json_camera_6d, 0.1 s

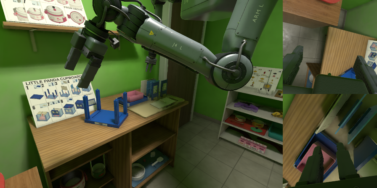R 64 -217 1327, -22 84 50, 98 21 7, 26. L -195 -59 434, -52 81 28, -62 -58 52, 94. Base. Camera 500, 2 -94 -33
{"right": {"position": [0.064, -0.217, 1.327], "rotation": [0.046, -0.498, 0.866, 0.975, 0.210, 0.068], "gripper": 0.026}, "left": {"position": [-0.195, -0.059, 0.434], "rotation": [-0.584, -0.092, -0.807, -0.624, -0.585, 0.518], "gripper": 0.094}, "base": [0.000, 0.000, 0.000]}

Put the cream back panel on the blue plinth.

{"right": {"position": [0.066, -0.210, 1.348], "rotation": [0.290, -0.391, 0.874, 0.943, 0.273, -0.191], "gripper": 0.026}, "left": {"position": [-0.195, -0.059, 0.434], "rotation": [-0.583, -0.092, -0.807, -0.624, -0.584, 0.518], "gripper": 0.094}, "base": [0.000, 0.000, 0.000]}
